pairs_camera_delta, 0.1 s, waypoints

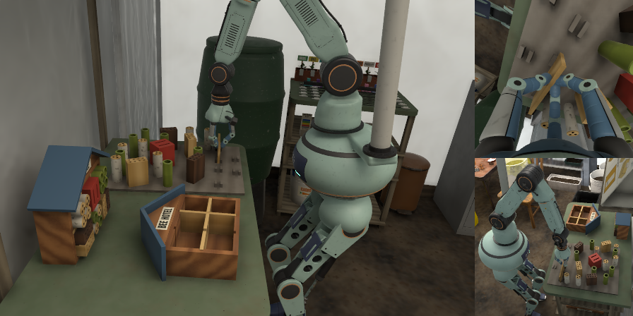R -66 -48 1296, -7 90 43, -100 -4 -7, 4, tips 0 -13 146, 7 6 144, -6 6 144. Base. Camera 581, 7 -90 -43

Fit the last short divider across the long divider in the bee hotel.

position x=+0 y=+0 z=+0 rotation rx=-0.3 ry=-0.5 rz=+0.2 grip=+11 thumb thumb_x=+0 thumb_y=+25 thumb_z=-16 index index_x=-21 index_y=-16 index_z=-19 middle middle_x=+21 middle_y=-16 middle_z=-18 | base forward=+0 left=+0 turn_left=+0.0
